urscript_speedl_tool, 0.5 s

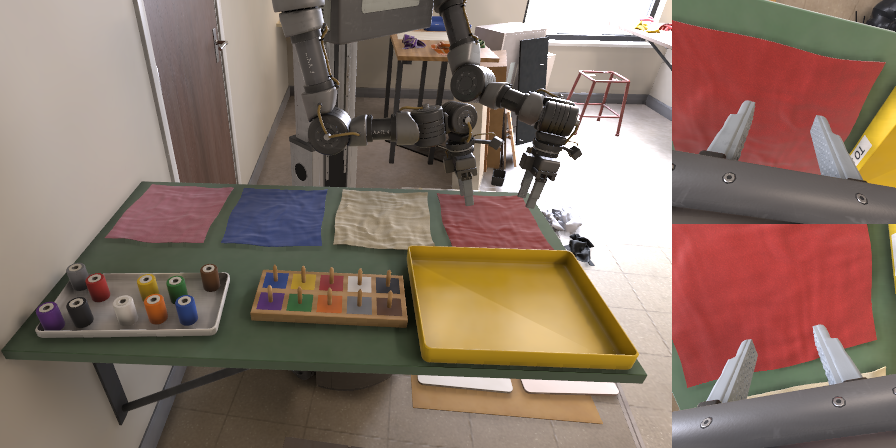R 347 581 1010, 25 96 -13, -6 -12 -99, 57. L 500 580 1001, -14 98 -11, -6 -12 -99, 57. Base. Camera 664, 1 55 83, 100 -1 0

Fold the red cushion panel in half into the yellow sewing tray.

speedl(in_tool([-0.023, -0.020, 0.091, 0.18, 0.00, 0.05]), a=5) # right
rq_move(123) # right
speedl(in_tool([0.017, -0.025, 0.093, 0.19, 0.00, -0.02]), a=5) # left
rq_move(123) # left
set_base([0.000, 0.000, 0.000])
